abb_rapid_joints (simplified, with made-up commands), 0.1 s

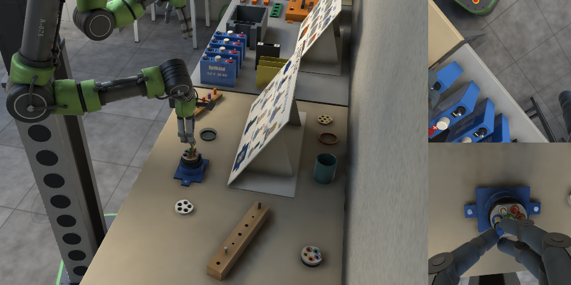R joints -14 -29 121 29 -74 113, 300 -131 958, 5 -12 -99, -23 -97 11, 0, tips 0 -9 145, 12 8 147, -12 4 145. L joints 31 -16 126 -42 -105 -104, 272 420 1042, 0 0 -100, -51 86 0, 126, tips 0 75 145, 12 -74 147, -12 -74 147. Torso joints 813. Base. Camera 302 -1180 1802, 5 77 -64, 100 -7 0
T_ROB_R: MoveAbsJ [-14.5,-28.6,121.4,28.6,-73.9,112.7], v10, fine, tool0;
T_ROB_R: g_MoveTo 0.0;
T_ROB_R: Set_thumb [0.0,-8.6,145.1];
T_ROB_R: Set_index [11.5,8.5,146.8];
T_ROB_R: Set_middle [-11.5,3.8,144.9];
T_ROB_L: MoveAbsJ [31.4,-16.3,126.2,-41.6,-104.6,-103.9], v10, fine, tool0;
T_ROB_L: g_MoveTo 126.1;
T_ROB_L: Set_thumb [0.0,75.2,145.4];
T_ROB_L: Set_index [11.5,-74.1,146.5];
T_ROB_L: Set_middle [-11.5,-74.1,146.5];
Set_torso [813.0];
Set_base [0.0,0.0,0.0];

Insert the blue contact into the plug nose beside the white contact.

T_ROB_R: MoveAbsJ [-14.5,-28.6,120.0,28.9,-72.6,112.1], v60, fine, tool0;
T_ROB_R: Set_thumb [0.0,-3.4,142.7];
T_ROB_R: Set_index [11.5,0.7,143.8];
T_ROB_R: Set_middle [-11.5,3.5,144.8];
Set_base [0.1,0.0,0.0];
